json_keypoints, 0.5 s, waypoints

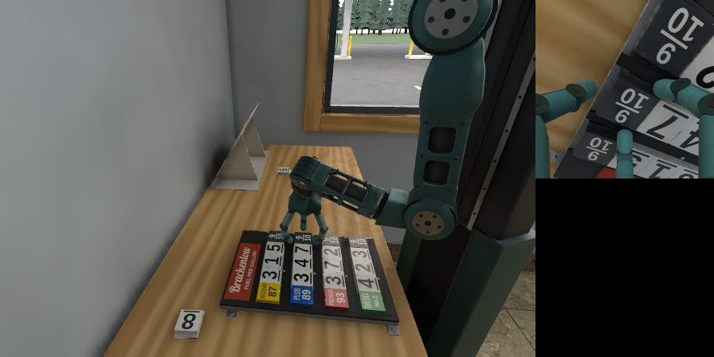R 201 -214 36, 1 3 -100, 41 91 3, 67, tips 0 -41 153, 36 21 153, -36 21 152. Base. Camera 489 392 573, -25 -85 -47, -96 29 -1
{"arm": {"points": [199.9, -218.0, 156.3, 183.3, -253.4, 34.9, 218.7, -174.5, 37.8], "thumb": [0.0, -41.5, 153.0], "index": [36.0, 20.8, 152.7], "middle": [-36.0, 20.8, 152.4]}, "base": [0.0, 0.0, 0.000]}

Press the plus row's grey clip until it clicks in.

{"arm": {"points": [201.1, -215.6, 181.5, 193.4, -231.9, 54.9, 228.8, -153.2, 73.4], "thumb": [0.0, -42.1, 153.1], "index": [37.7, 21.0, 152.6], "middle": [-36.5, 20.9, 152.5]}, "base": [-0.1, 0.0, 0.000]}
